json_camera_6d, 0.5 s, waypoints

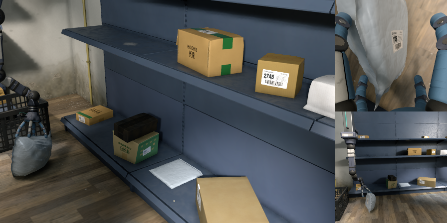R -848 153 2245, -2 100 -9, -20 9 98, 150, tips 0 -86 147, 86 0 146, 0 86 146, -86 -1 146. Base. Camera 1217, 1 -93 -38
{"arm": {"position": [-0.848, 0.153, 2.245], "rotation": [-0.979, -0.040, -0.201, -0.204, 0.089, 0.975], "gripper": 0.150, "thumb": [0.000, -0.086, 0.147], "index": [0.086, 0.000, 0.146], "middle": [0.000, 0.086, 0.146], "ring": [-0.086, -0.001, 0.146]}, "base": [0.000, 0.000, 0.000]}

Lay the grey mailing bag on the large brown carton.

{"arm": {"position": [-0.879, 0.147, 2.268], "rotation": [-0.988, 0.014, -0.154, -0.150, 0.146, 0.978], "gripper": 0.141, "thumb": [0.000, -0.079, 0.149], "index": [0.085, 0.000, 0.146], "middle": [0.000, 0.086, 0.146], "ring": [-0.084, 0.002, 0.147]}, "base": [0.000, 0.000, 0.000]}
